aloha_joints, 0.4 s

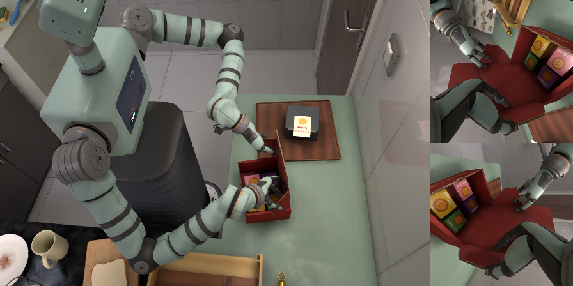R joints 21 33 -13 112 72 -76 -46, 506 -177 982, 67 -6 -74, 9 100 0, 35, tips 11 7 104, 17 44 106, 4 65 105. L joints 67 30 -78 112 42 -94 58, 466 -4 983, 57 35 -74, -53 85 0, 35, tips 11 -8 104, 18 -44 106, 3 -66 105. Torso joints 327. Base. Camera 472 -558 1873, -17 52 -84, 98 13 -12
[1.178, 0.531, -1.366, 1.963, 0.736, -1.641, 1.005, 0.43, 0.011, -0.008, 0.104, 0.018, -0.044, 0.106, 0.003, -0.066, 0.105, 0.372, 0.569, -0.235, 1.956, 1.250, -1.323, -0.798, 0.43, 0.011, 0.007, 0.104, 0.017, 0.044, 0.106, 0.004, 0.065, 0.105, 0.327, 0.000, 0.000, 0.000]

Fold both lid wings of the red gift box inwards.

[1.182, 0.525, -1.383, 1.981, 0.715, -1.596, 0.967, 0.15, 0.014, -0.026, 0.102, 0.017, -0.036, 0.102, 0.003, -0.060, 0.104, 0.356, 0.587, -0.247, 1.981, 1.306, -1.322, -0.840, 0.16, 0.014, 0.025, 0.103, 0.017, 0.036, 0.102, 0.003, 0.059, 0.104, 0.327, 0.000, 0.000, 0.000]
